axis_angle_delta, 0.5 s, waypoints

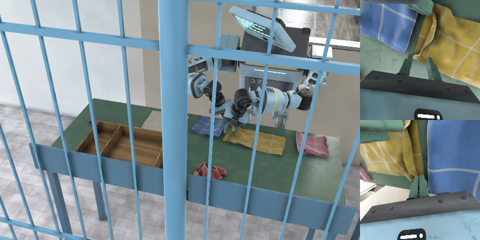R 431 -161 29, 1 47 -88, 1 -88 -47, 1. L 535 -140 50, -3 -22 -98, -1 98 -22, 36. Base. Camera 2039 36 1170, -79 -23 -58, -28 96 0

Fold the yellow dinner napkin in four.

right position: 0.0 0.0 0.0; rotation: -0.99 -0.13 0.01 0.9; gripper: 0.0
left position: -0.6 -0.7 -2.6
base: 0.0 0.0 0.0
